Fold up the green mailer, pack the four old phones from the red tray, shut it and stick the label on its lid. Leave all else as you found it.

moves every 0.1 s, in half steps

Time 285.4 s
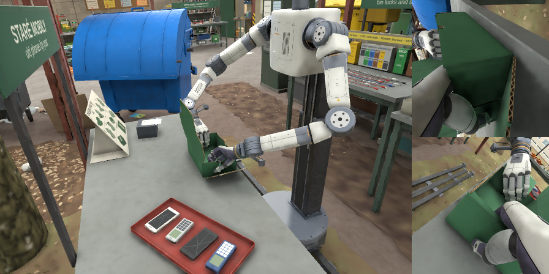C527 R487668563507599488552486416002t516543622i517561625m504559624r487556621l472559609e508585645 L499668505425564483521499402023t515472624i521434626m504434625r487434621l472432610e612604472

L525476506501500498500t500514500i500486500m500485500r500489500l501487500e501456452
L554448514504498495500m500486500r500488500l501487500e534454450
Rt500522489m500491495 L555438519508492488500r500489500e547474474
L537448521513484479500l500496499e537502502
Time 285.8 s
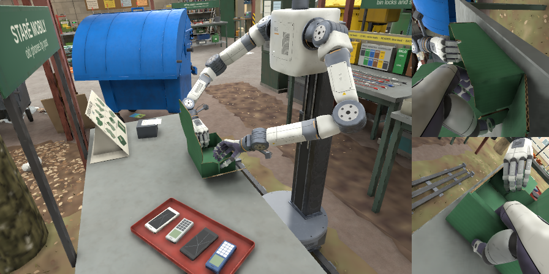C527 R487669563507599488552486416002t516543622i517561625m504559624r487556621l472559609e508585645 L507661507427566484522500402048t515484625i521422626m504421626r487423621l473420610e617596463

L516460516515480473500e518516515
L504468512514480471500
L501472509515480469500
L501472509516480472500
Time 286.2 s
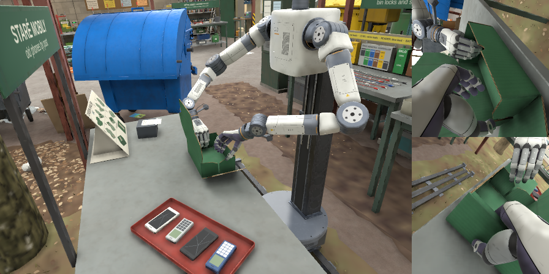C527 R487669563507599488552486416002t516543622i517561625m504559624r487556621l472559609e508585645 L511653510446583482538505408051t515486624i521420626m504420625r487419621l473417609e618599466

Rt499522490 L501474511516480472500
L501474511516480472500
L500474513516480472500
L500476513515480473500
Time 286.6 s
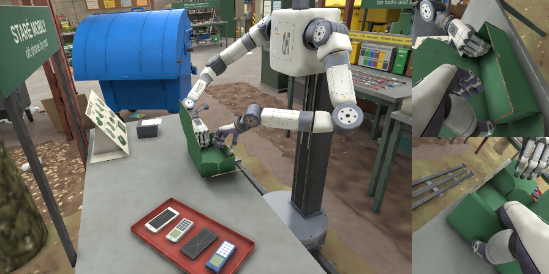C527 R487668563507599488552486416002t515542622i517561625m504559624r487556621l472559609e508585645 L512648513467593486552506415051t515486624i521420626m504420625r487419621l473417609e614601468

L501476515517478474500
L502476518517476476500
L502478524517474480500
L503482528516472484500
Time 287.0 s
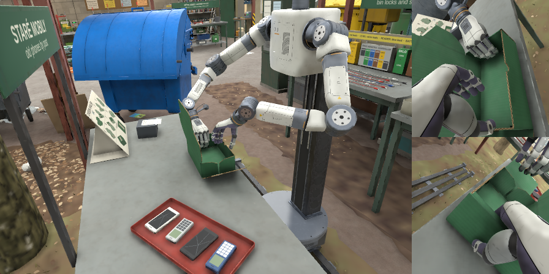C527 R487668563507599488552486416002t515542622i517561625m504559624r487556621l472559609e508585645 L513643517485599494567506426051t515486624i521420626m504420625r487419621l473417609e610603470

L506486538516470491500
L507492547513468498500
L508498551510466508500
L507502553508466513500
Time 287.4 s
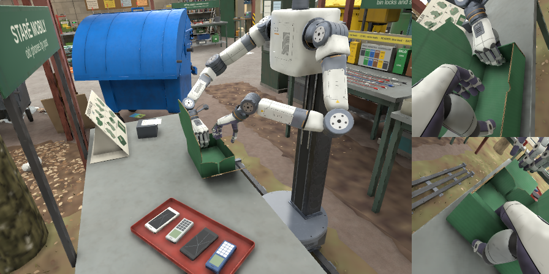C527 R487668563507599488552486416002t515542622i517561625m504559624r487556621l472559609e508585645 L514641526487599501583511445051t515486624i521420626m504420625r487419621l473417609e613609478

L509506556507468517500
L508508558505468516500
Rt499522489i503478490r500499500 L507508559505466516500
L507508561504466518500
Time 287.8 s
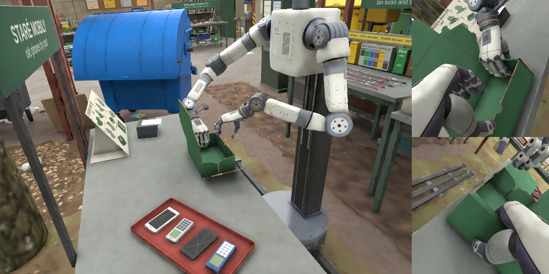C527 R487668563507599488552486416002t515542622i518561625m504559624r487556621l472559609e508585645 L515642538476597502591524467051t515486624i521420626m504420625r487419621l473417609e622618497

L507510561504468518500e552524615
Rt498522489i500480491r500499500 L507510561504468518500e542512601
L504510563505466516500e534506594
L503512566505466516500e527500594
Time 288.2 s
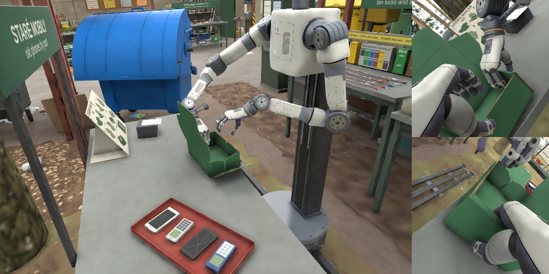C527 R487668563507599488552486416003t515542622i520560625m504559624r487558623l472559609e508585645 L516644551464593498593536491051t515486624i521420626m504420625r487419621l473417609e632622519

L497514566504468518500e519496595
L492518569502468518500e507494591
L470528564501466515500e471500573
L450538555500468513500e432506545
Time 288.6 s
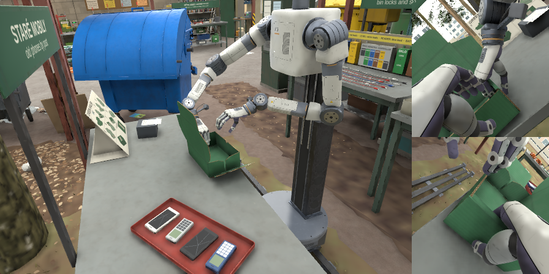C527 R487668563507599488552486416003t515542622i520560625m504559624r487558623l472559609e508585645 L513648565454588490587547514051t515486624i521420626m504420625r487419621l473417609e632621538

L456530531501478511500e439506519
L480512510
hold
hold
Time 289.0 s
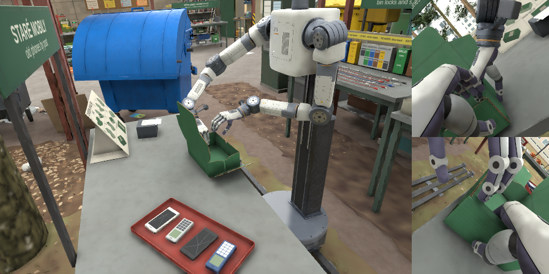C527 R487669563507599488552486416003t515542622i520560625m504559624r487558623l472559609e508585645 L507652570451586486583551523051t515486624i521420626m504420625r487419621l473417609e624622540

hold
hold
Rt499519491i501482492 L493522502e484504484
Rt498512495i501486495m501493496r500498499 L491540503e471506473
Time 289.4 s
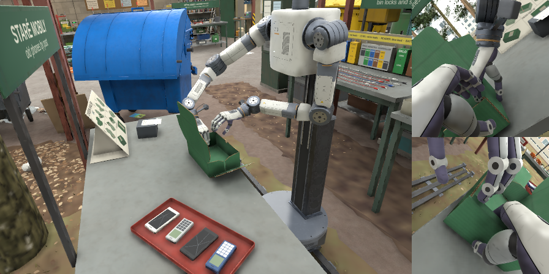C527 R487668563507599488552486416003t515542622i520560625m504559624r487558623l472559609e508585645 L507653570451586486583551523051t515486624i521420626m504420625r487419621l473417609e623622539

Rt498508497i500490496m501495497r500499499 L496542501e472506471
Rt499506498i499493498m500496498 L500532500e482504479
Rt501506498i499496499m500498499 L501520498e489502488
Rt502506498i500498499m500499499
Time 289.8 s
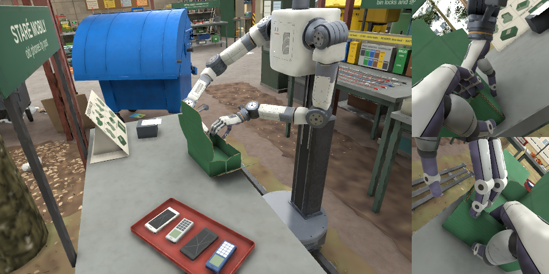C527 R487669563507599488552486416005t513538624i521559625m504558623r487558622l472559609e509585645 L506659570450586486583552522054t515486624i522416626m504420625r487419621l473417609e618623534

Rt502505499m500499500 Li498505499
Rt502504499i500498499m499500500
Rt502505499m500499500r501500500l500499500 Li497505499
Li497505500
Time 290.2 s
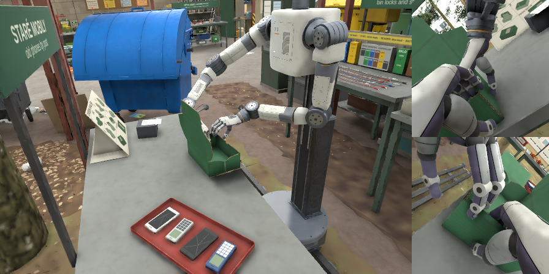C527 R487669563507599488552486416007t515538624i521560625m504559624r487558622l472559609e508585645 L506660570451586486583551522053t515487624i522417625m503420625r487419621l473417609e618623534

Rt501504499 L501504498i497506500m501499500
Rm500499500r500498499l500499500
L501502498i498506500m502499500
L501486498i498507500e493500489
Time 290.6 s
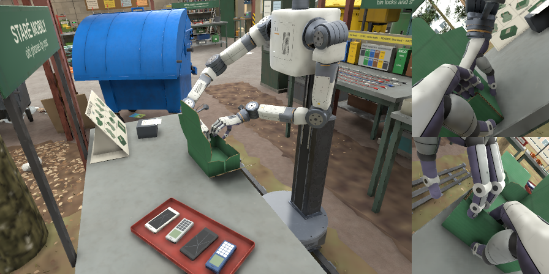C527 R487669563507599488552486416007t515538624i522561625m504560624r487558622l472558609e508585645 L506660570451586486583551522052t515487624i521418625m503420625r487419621l473417609e618623534

Rr500499500 L500472500e486502480
L496474507e480502485
L494486513m502497501e479502493
L496502513i498505499m503496501e479500493
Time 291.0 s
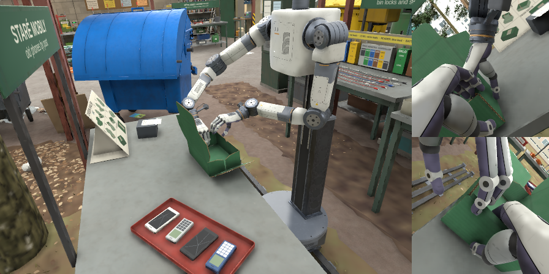C527 R487668563507599488552486416007t517538624i522561625m504559624r487557622l472558609e508585646 L505656570452586486583550523050t515487624i521420626m503422625r487419621l473417609e615623531

L497514508e484500490
Rt499504499i499498500 L499520502m503495501e490500492
Rm500501500 L501522498e495500496
Rt500506498 L501516498i497504499m504494501e497500497
